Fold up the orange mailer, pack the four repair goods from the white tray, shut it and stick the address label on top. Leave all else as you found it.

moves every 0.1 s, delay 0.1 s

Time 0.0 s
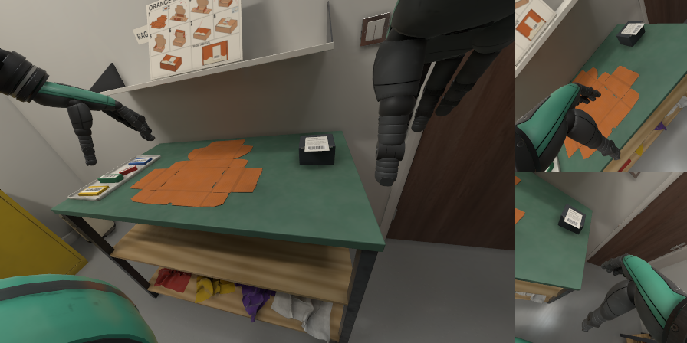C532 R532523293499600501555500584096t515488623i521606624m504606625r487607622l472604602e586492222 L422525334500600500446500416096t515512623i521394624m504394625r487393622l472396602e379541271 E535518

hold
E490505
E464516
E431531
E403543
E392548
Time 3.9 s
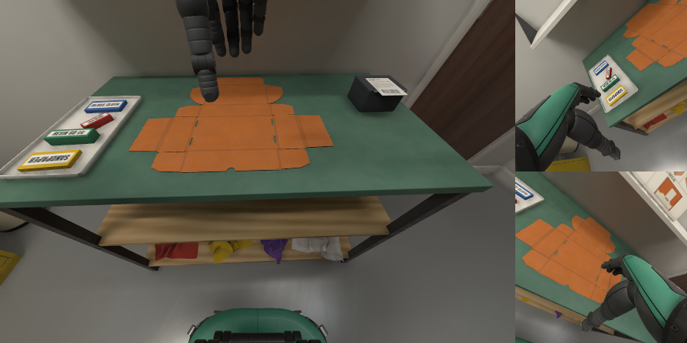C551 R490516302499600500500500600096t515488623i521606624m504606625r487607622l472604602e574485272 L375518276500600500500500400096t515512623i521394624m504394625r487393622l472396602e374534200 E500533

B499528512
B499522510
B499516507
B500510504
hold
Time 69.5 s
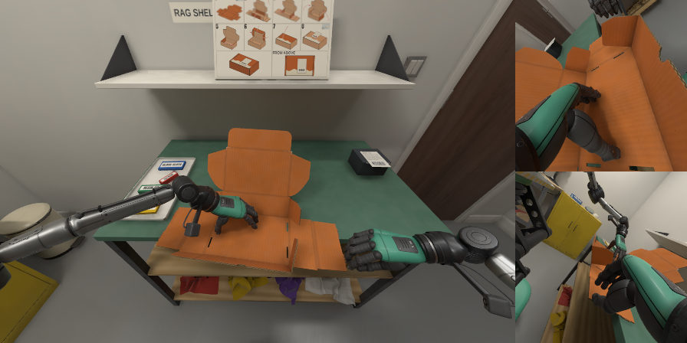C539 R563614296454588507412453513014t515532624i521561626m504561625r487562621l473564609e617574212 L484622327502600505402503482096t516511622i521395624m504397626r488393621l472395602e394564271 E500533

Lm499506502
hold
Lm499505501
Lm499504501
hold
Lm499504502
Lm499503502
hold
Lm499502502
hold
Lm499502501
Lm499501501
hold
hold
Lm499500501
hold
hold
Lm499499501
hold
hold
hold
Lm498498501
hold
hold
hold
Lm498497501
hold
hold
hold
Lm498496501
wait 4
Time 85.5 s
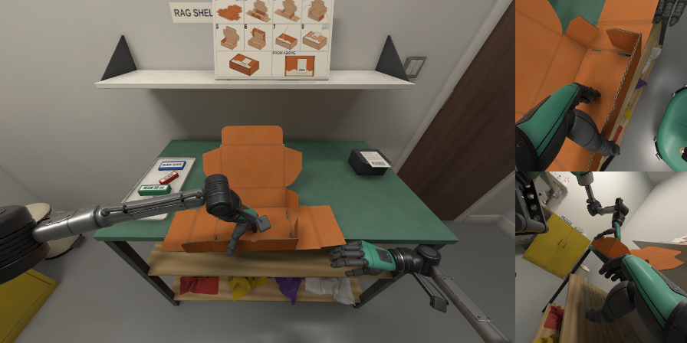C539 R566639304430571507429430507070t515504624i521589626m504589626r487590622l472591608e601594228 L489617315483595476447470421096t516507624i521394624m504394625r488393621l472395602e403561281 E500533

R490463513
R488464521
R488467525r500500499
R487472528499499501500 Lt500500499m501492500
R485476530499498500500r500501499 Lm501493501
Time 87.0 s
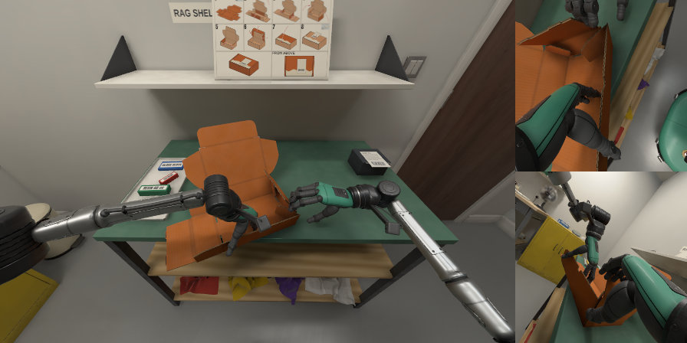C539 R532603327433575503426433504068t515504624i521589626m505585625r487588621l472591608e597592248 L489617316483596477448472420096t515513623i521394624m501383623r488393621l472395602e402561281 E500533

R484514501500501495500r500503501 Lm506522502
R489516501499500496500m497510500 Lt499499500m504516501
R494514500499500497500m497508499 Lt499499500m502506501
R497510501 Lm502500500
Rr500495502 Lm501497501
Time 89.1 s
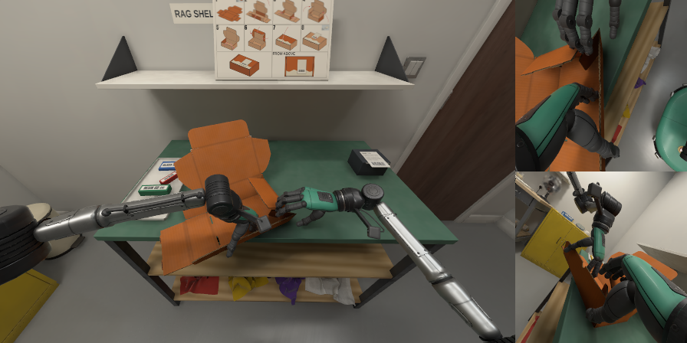C539 R526608328438578505422438503070t515504624i521589626m504589626r487593621l472591608e595594249 L489617315482595475447469421096t515510623i522397625m504394624r488393621l472395602e403561282 E500533

Rm496503496r502480503
hold
R501507501r503479503 Lm499485497
Lm499487498
R506501503r503478503 Lm499490498
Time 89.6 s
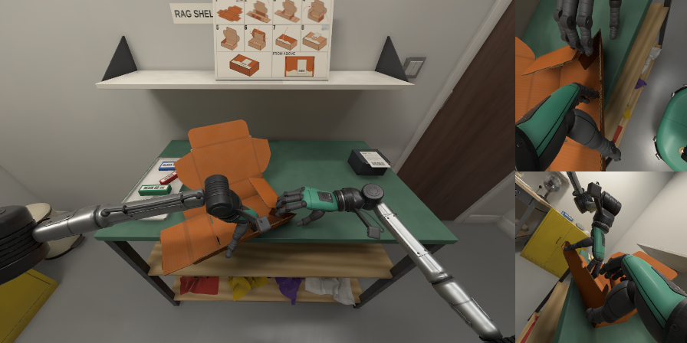C539 R526608328438578505422438503070t515504624i521589626m504589626r487593621l472591608e595594249 L489617315483596476446470421096t515514623i521397625m504387623r488393621l472395602e403561282 E500533

R513493506498499499500m496504495 Lt499498500m499492499
R520492510r503477503 Lm499495499
R525495514498499499500 Lt499498500m499496500
R531501517e507489512 Lm499497500
R534506518r502485499 Lt499500500m499498501
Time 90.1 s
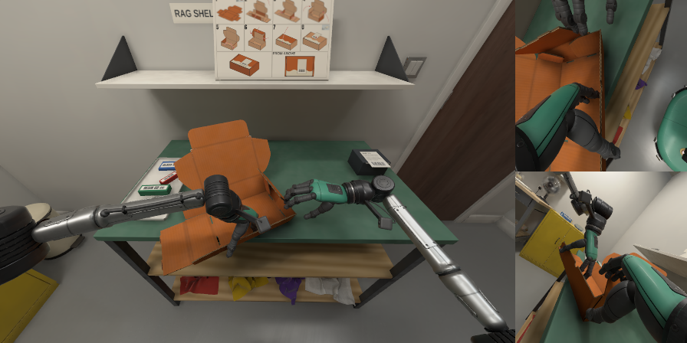C539 R533603331437578506422437502071t515504624i521589626m503590623r487582624l472591608e597591252 L489617315483596476446471421096t515511623i521396625m504386624r488393621l472395602e403561281 E500533

R537509519m498501501r499508499 Lm500500501
R538513519m499498501r498515499 Lm500501502
R539511513499501500500m499497502r499515499 L497507499496500502500m500502502
R539507503499502502500m499497502r499511499 L498501499498499501500t499499500m500503502
R539502496499502504500m502498503 L499499500498501501500t499498500m500504502
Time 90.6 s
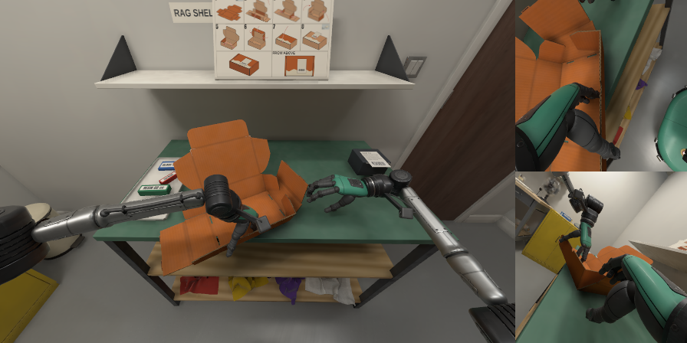C539 R553606339437577505423437503071t515504624i521589626m501592623r488583623l472591608e599586258 L489617315483596477446471421096t515512623i521396625m504387624r488393621l472395602e402561281 E500533

R539501494499501505500m503498502 L500499501498505501500t500499500m499505501
R538500494500501504500 L503499501498509501500m500505501
R537500495500501504500 L505500502499511501500t500501500m500504500
R526501496499501503500 L505500503500513500500t500502500m500502499
R511501498 L505500504500515500500i500498499m500500499
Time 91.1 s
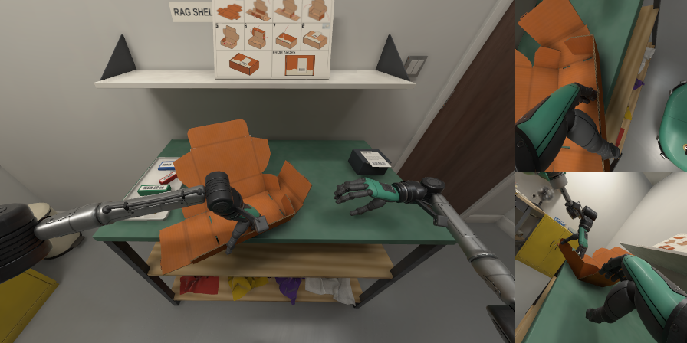C539 R573606336431572506429430505070t515504624i521589626m504589625r487589622l472591608e602583257 L490616315480595478438470427096t515511623i521396625m504393626r488393621l472395602e404560281 E500533

L504500504499515500500i501497499
L501501505500516500500
L499501506500516499500t499497500i502495498
L498501506500516499500t497497501
L497500506500515500500t498497500i502497499
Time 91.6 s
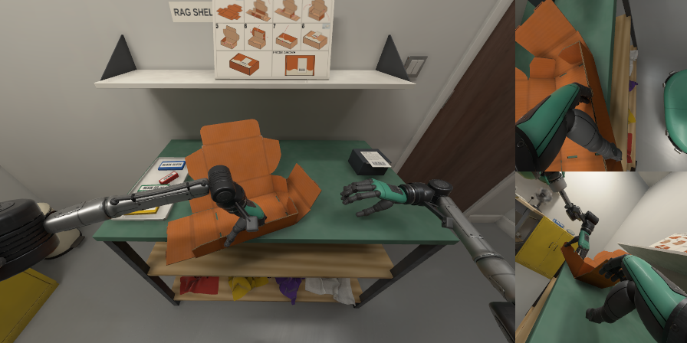C539 R576606335430571506429430506070t515504624i521589626m504589625r487589622l472591608e603583257 L491616318474595484420469448096t516513622i520395624m504394625r488393621l472395602e405560283 E500533

L497500505500513500500t498496501
L498500504500510500500t499496501i501496499
L499500503500508500500t499497501
L500503501
L501507500500502499500t499497500i501500500
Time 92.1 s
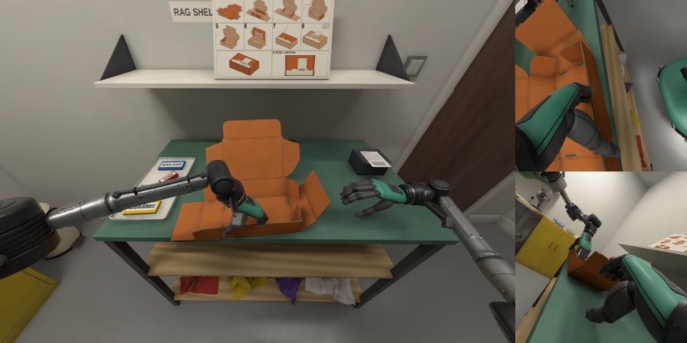C539 R576606335430571506429430506070t515504624i521589626m504589625r487589622l472591608e603583257 L490616321471595490411469466096t516510623i521392623m504394625r488393621l472395602e406559283 E500533

L500510499t499498500
L499512499
L498512499i501501501e502500501
L498511499t498499500m500496501
Li500502501m501494501
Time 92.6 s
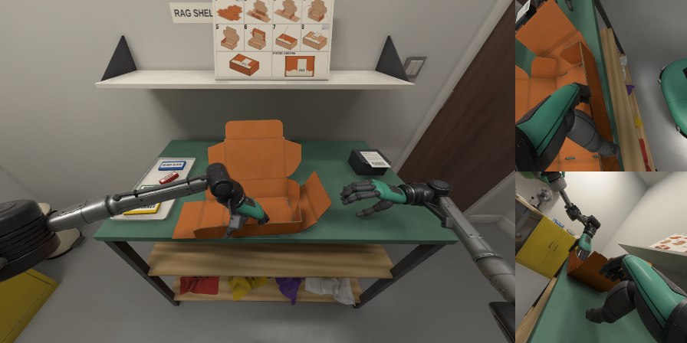C539 R576606335430571506429430506070t515504624i521589626m504589625r487589622l472591608e603583257 L491618322474596493410473467096t516508623i521392623m504397624r488393621l472395602e405560283 E500533

hold
Li501501500m500492501
Lm500491501
Li501501500m500490501
R501501502 Lt497499500m500489501
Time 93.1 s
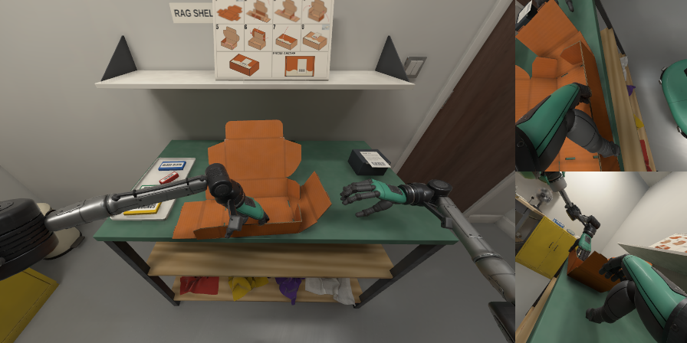C539 R576607335430571506429430506070t515504624i521589626m504589625r487589622l472591608e603583257 L491618322474596493409473467096t516508623i521395624m504398625r488393621l472395602e405559283 E500533

Li500501501m500489500
Lm500488500
R500500502 Lt498500500i500501500m500487499
Li500501500m500486499
Lm500485499
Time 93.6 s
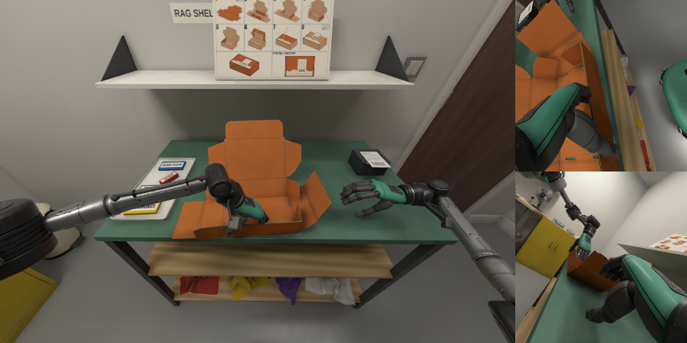C539 R576607336430571506429430506070t515504624i521589626m504589625r487589622l472591608e603583258 L491618322475596493409474467096t515508623i521395624m504398626r488393621l472395602e405559283 E500533

Lm500484498
Li501500500
Li501502500m500483497
Li501503501m500482497
Li500505502
Li500505502m499481496
hold
R494502506500499500500 L498512500497502504500m499480495
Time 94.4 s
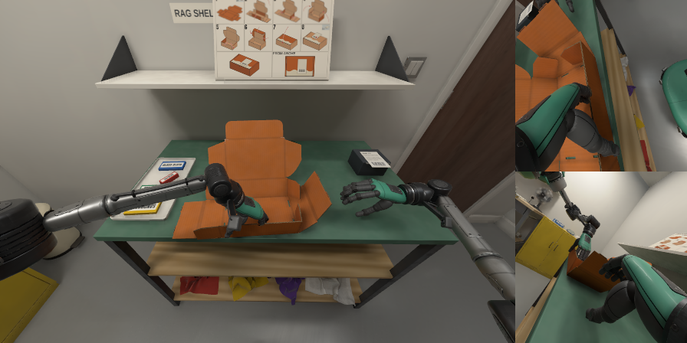C539 R576606336430571506429430506070t515504624i521589626m504589625r487589622l472591608e603583258 L491618322475596493409474467095t515508623i520399625m504397626r488393621l472395602e405559283 E500533

R484502512500497500500 L498512501497505504500i501502500m499479495
R478503515500496500500 L497513502497508504500m499478495
R477503515500496500500 L497513503497509504500i502502500
R477502512500496500500 L498513502497507504500i502504502m499480496
R476500508e494502505
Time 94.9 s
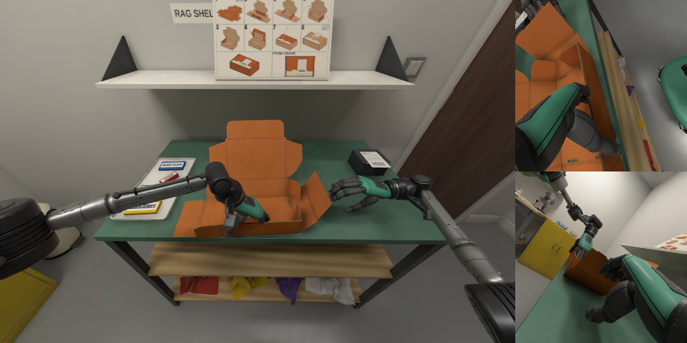C539 R568607341430571502429430502070t515504624i521589626m504589625r487589622l472591608e598582265 L491618324474596496407473474096t519508624i519401625m504392624r488393621l472395602e406559284 E500533

R473498503e498506497 Lt493500499i503504501
R471496500 Lt492499499i503503500m500488498
R468491499500500500500 Li503501500m500489499
R466488499500500499500 Lt492499500i504499499m500490499
R465489500500500498500 Li504497499m500490499
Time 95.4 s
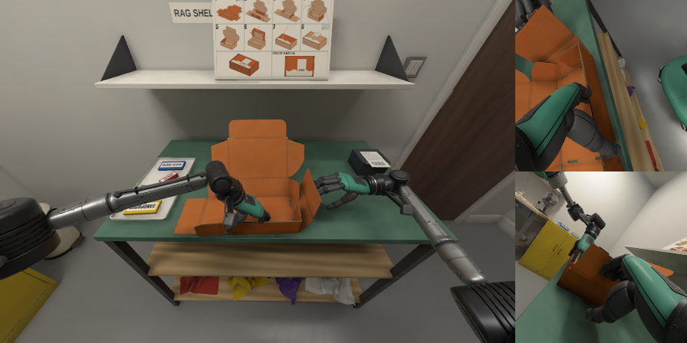C539 R552605342430571501429430501070t515504624i521589626m504589625r487589622l472591608e595585264 L491617324474597496407474475096t518508623i519402626m503389624r488393621l472395602e406559284 E500533

R465493500500500498500 Lt491499500i505496499m500491500
R468499499500500498500i500501499 Lt490498500i505495498m500492500
R474504499499500496500 Li505494498m500494500
R480508500499500496500 Lt490498499i505494498m500495500
R484511501500500496500 Li505493498m500496500
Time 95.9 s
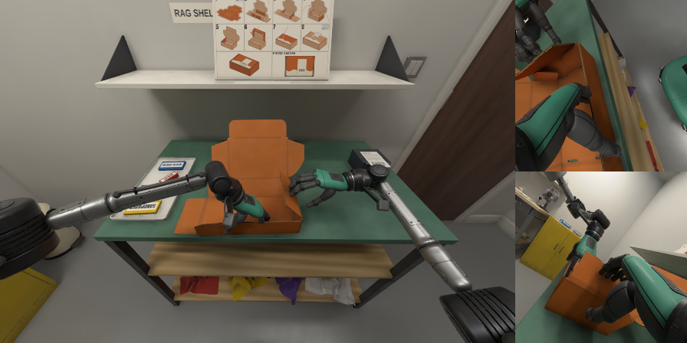C539 R535603341434575500425434501069t515504624i521589625m504588625r487589622l472591608e591589263 L491617324475597497407475474096t517509623i520399626m504388625r488393621l472395602e405559284 E500533

R488514500500500496500m500503500 Lm500497500
R493515501500500497500e501500499 Lt490499499i504494498m500498501
R497512501500500498500e502500500 Lt491500499m500500501
Rm501502501 Lt493500500m500501502
Lt494500499m501502502
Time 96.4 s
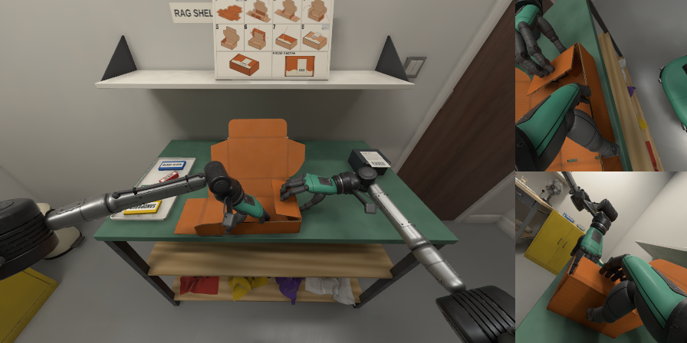C539 R530607341438578501422438501071t515504624i521590625m504590624r487589622l472591608e591589263 L491617324475597497407475474096t516507623i521394624m504388624r488393621l472395602e405559284 E500533

Ri500499501m501500502 Lm501503502
Rm500499502 Lm501504503
Ri500498501m500498502 Lt494500500m501505503
Ri500498500 Lt494500500m501506503
Ri500498500m500497501 Lm501507503
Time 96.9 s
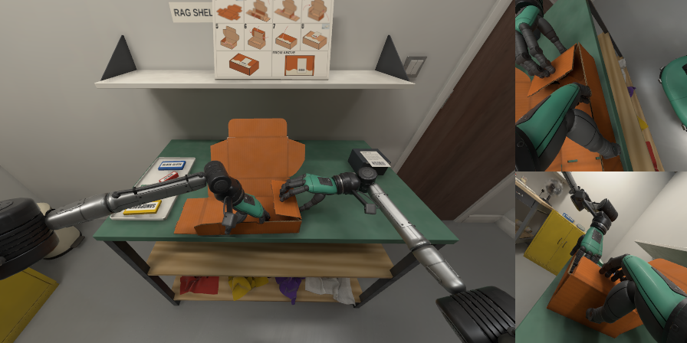C539 R530607341438578501422438501072t515504624i521590626m504592626r487589622l472591608e591589263 L491617324475597497407475475096t518508623i521393624m504389624r488393621l472395602e405559284 E500533

Lm501508503
Lm501509503
Ri500498500m500496500 Lt494499499i503499499m501510503
hold
Lt495494502i502504501m501510502r500502500l500501501
